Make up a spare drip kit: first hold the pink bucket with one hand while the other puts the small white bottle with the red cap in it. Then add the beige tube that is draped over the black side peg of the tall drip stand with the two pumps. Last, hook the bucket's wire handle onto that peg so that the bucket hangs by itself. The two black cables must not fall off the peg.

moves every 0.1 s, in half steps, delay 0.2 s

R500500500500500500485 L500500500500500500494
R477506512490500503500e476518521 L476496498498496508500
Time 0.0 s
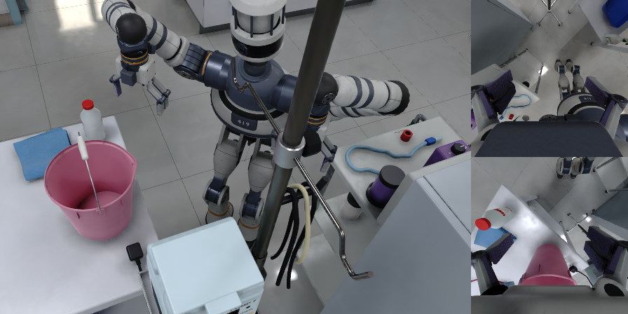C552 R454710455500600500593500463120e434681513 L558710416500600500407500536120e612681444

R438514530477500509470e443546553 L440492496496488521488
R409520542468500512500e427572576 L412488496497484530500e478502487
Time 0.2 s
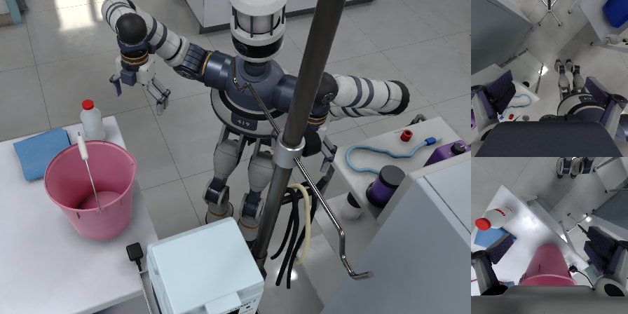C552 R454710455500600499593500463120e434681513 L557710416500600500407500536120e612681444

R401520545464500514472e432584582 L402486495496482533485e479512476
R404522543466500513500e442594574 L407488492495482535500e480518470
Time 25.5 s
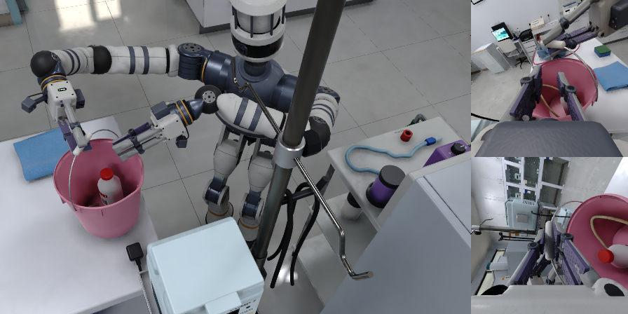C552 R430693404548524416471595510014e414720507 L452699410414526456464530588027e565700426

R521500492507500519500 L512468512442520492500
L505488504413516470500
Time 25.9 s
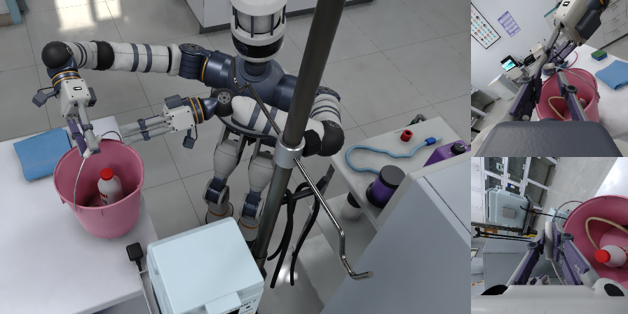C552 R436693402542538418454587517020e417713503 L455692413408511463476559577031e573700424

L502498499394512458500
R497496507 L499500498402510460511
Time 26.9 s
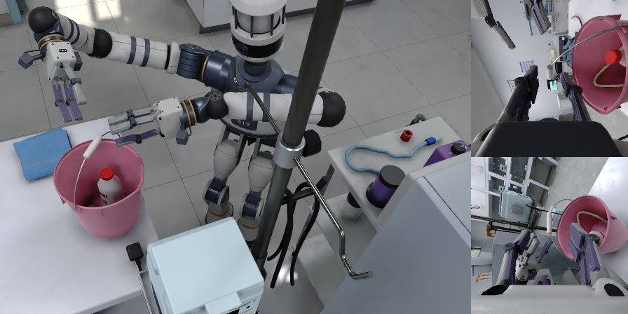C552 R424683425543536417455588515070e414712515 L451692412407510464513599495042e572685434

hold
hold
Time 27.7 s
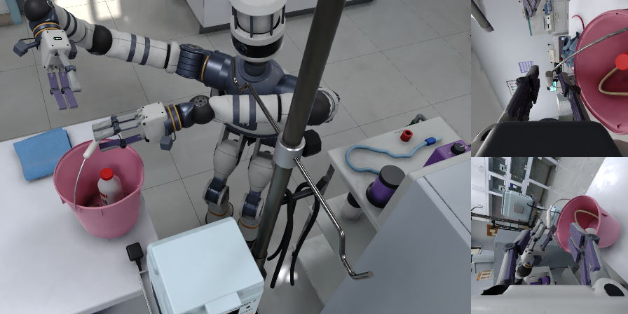C552 R421681429543537418455588515070e414711517 L440694407407511464514599496037e560688437

hold
L500500500500498500463
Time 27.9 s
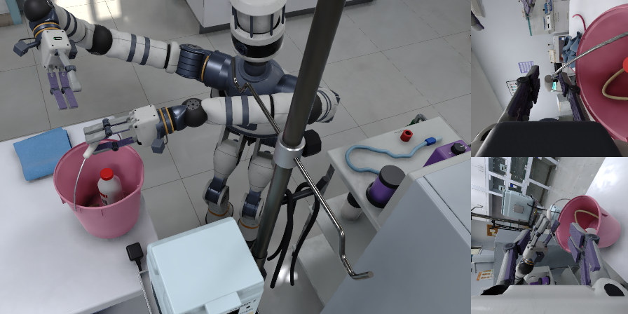C552 R421681430543537418455588515070e414711517 L438694406407511464513599496037e558688437

hold
hold
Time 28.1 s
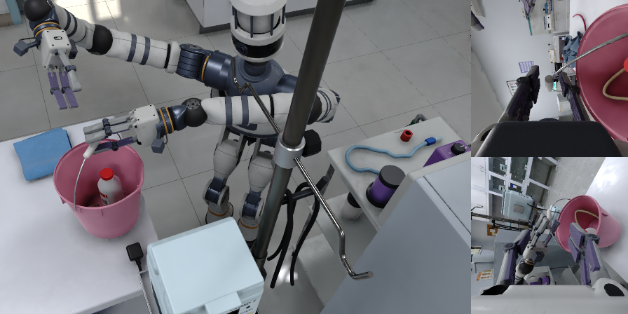C552 R421681429543537418455588515070e414711517 L438694406407511464513599496033e558688437

hold
L503496498
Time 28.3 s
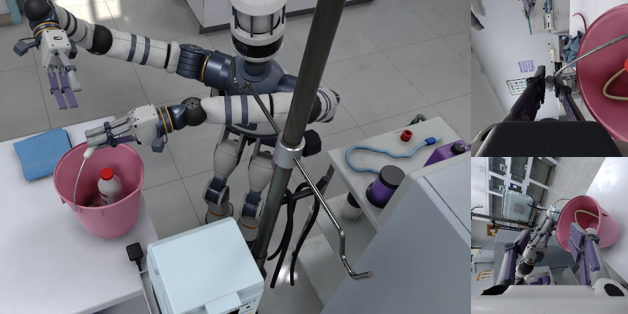C552 R421681430543537418455588515070e414711517 L438694406408511463513599495014e558688438

L517462497500494500500
L536426497500488500500e522450541
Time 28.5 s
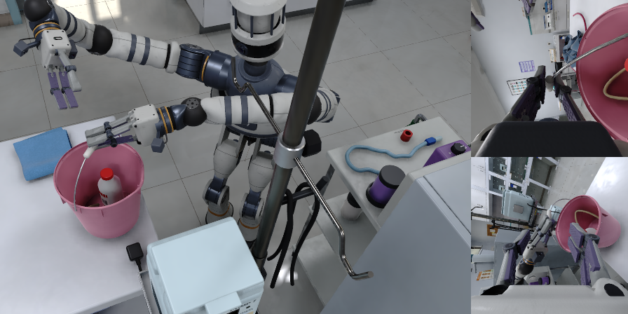C552 R421681429543537418455588515070e414711517 L438694406408511463513599495013e558688438

L562416498500482500500e541444538
L581432496500478500500e560466511
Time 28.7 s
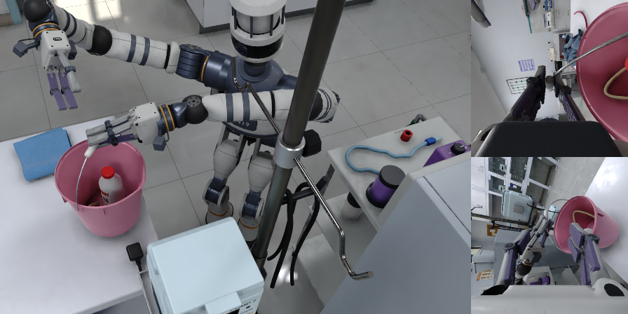C552 R421681429543537418455588516070e414711517 L440689405409511461513599496013e559686439

L592442490499476503500e573484489
L598454489500476500500e571498479
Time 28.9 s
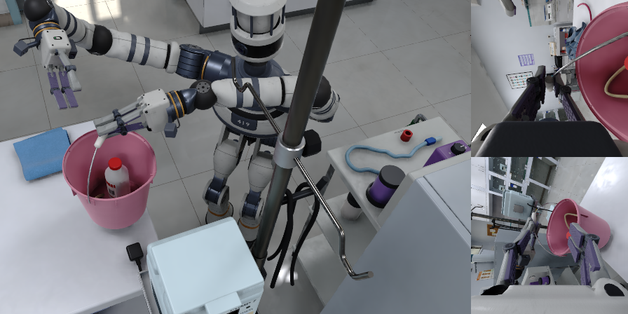C552 R421681430543536418455588515070e414711517 L447681406412511455514599497013e563680443

L602450491498474501500e568504478
L600454492500474500500e561512478
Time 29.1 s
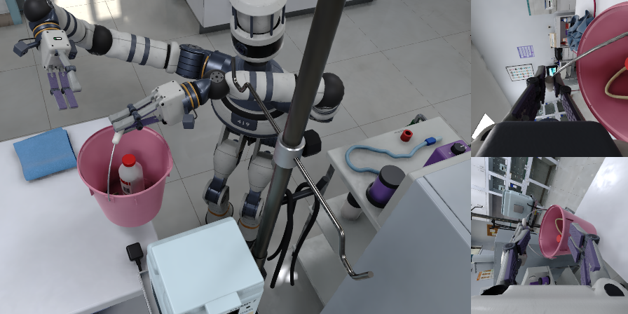C552 R421681429543537418455588515070e414711517 L460675404417511445514599498013e574678441

L599452490501476502500e553514480
L601452489501476502500e548514483
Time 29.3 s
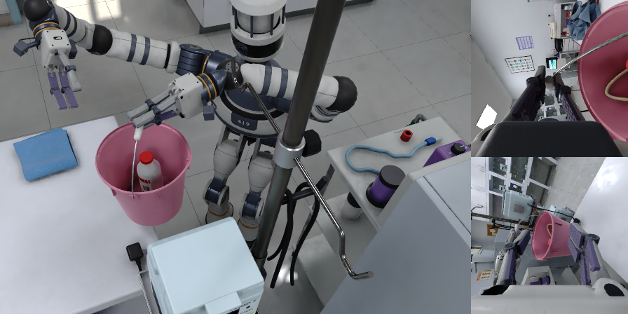C552 R421681430543537418455588515070e414711518 L468671404421511439514599499013e578678440

L603450490498474501500e547512489
L603450490498472501500e541508494
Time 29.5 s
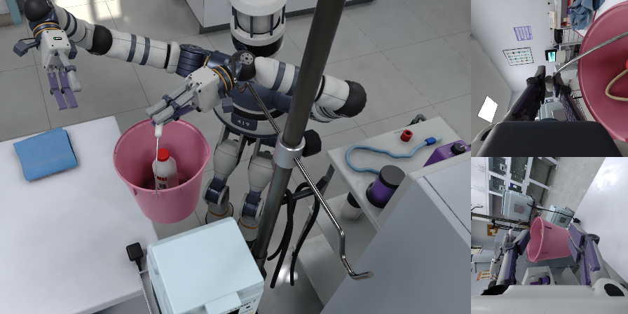C552 R421681429543537418455588515070e414711517 L480666403428511432514599501013e586680438

L601452489500474500500e536506497
L601452489500474500500e534502503
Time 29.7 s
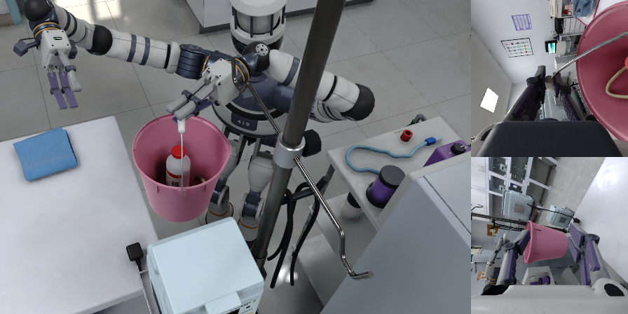C552 R421681429543537418455588515070e414711517 L488662402433511427514599501013e589681437

L601454489498474501500e530502503
L602452491499472503500e529500506
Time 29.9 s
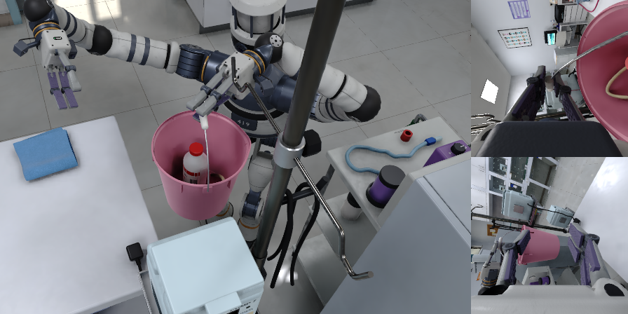C552 R421681429543537418455588515070e414711517 L499657401439511421514599503013e593681437

L602452491501474502500e524500505
L603450493499474503500e523498507
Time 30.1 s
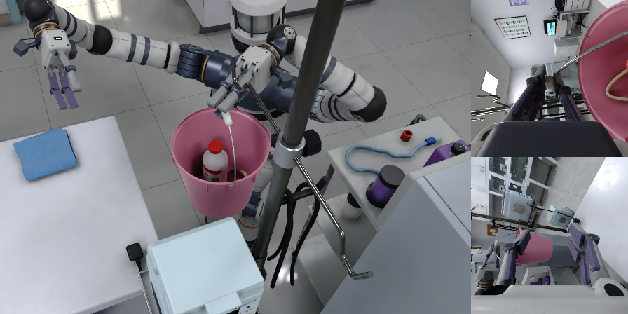C552 R421681429543537418455588515070e414711517 L509653400447511416514599504013e596681437

L603452490498472501500e517500506
L603450490498472501500e518498510
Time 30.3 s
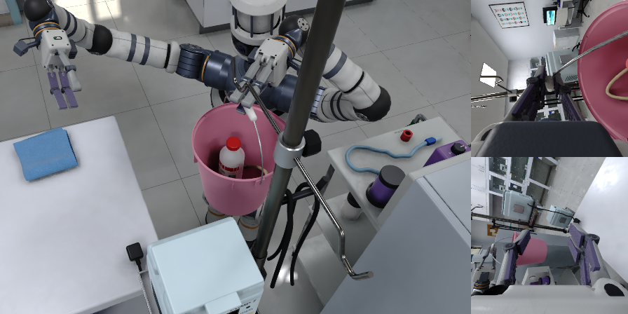C552 R421681429543537418455588515070e414711518 L520648399454511412514599506013e599681438

L602452491501474502500e520492518
L601452489499474503500e523488523
